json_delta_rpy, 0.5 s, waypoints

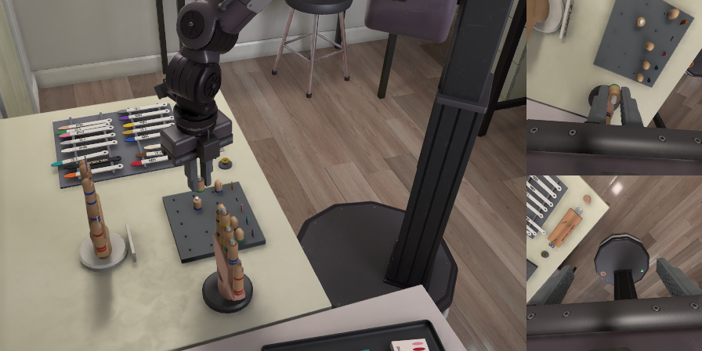R 442 36 1143, 0 0 -100, 0 -100 0, 110. L 280 594 960, 0 0 -100, -52 -85 0, 15. Base. Camera -82 1253 1626, 26 -71 -66, -93 -37 3

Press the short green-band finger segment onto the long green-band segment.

{"right": {"position": {"x": -0.1, "y": 0.2, "z": 0.1}, "rotation": {"roll": 0.0, "pitch": -0.1, "yaw": 0.0}}, "left": {"position": {"x": -63.3, "y": 55.4, "z": 57.8}, "rotation": {"roll": 0.2, "pitch": 0.2, "yaw": -6.5}, "grip": 0.00}, "base": {"forward": 0.0, "left": 0.1, "turn_left": 0.0}}
